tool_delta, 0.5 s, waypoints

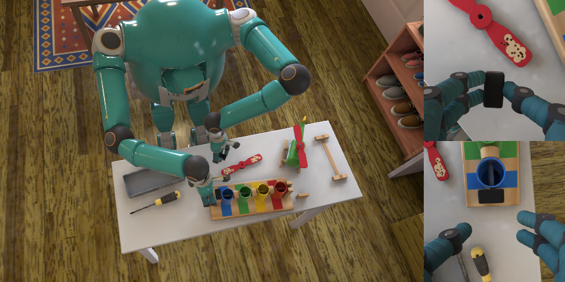R 51 1055 329, 20 98 3, 15 0 -99, 48, tips 0 -33 145, 12 32 147, -12 32 146. L 106 1173 515, 19 98 -9, -40 -1 -92, 15, tips 0 16 144, 12 -16 146, -12 -16 146. Base. Camera 1238, 5 90 44, 100 -6 0

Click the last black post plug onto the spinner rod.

R500500500500500500499t500500500i500500500m500500500 L675497472486497570486t500470483i500524489m500526488 B500500500
